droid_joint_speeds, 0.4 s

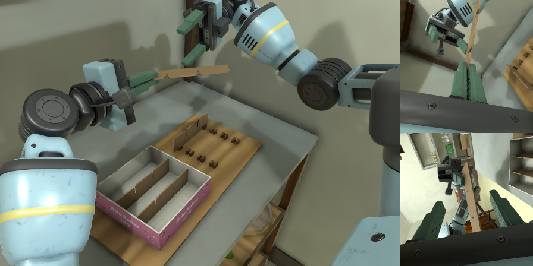R joints 81 8 -13 60 -85 103 26, 583 -67 332, -22 93 -29, 9 -28 -96, 70. L joints 60 24 -27 93 106 -57 50, 555 49 301, 17 -98 -5, -23 1 -97, 2. Torso joints 462. Base. Camera 140 345 559, 54 -58 -61, -70 -71 6

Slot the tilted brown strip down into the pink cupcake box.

[-0.10, -0.02, 0.05, 0.05, 0.06, -0.05, 0.08, 0.72, 0.00, 0.00, 0.00, 0.00, 0.00, 0.00, 0.00, 1.00, 0.000, 0.000, 0.000, 0.000]
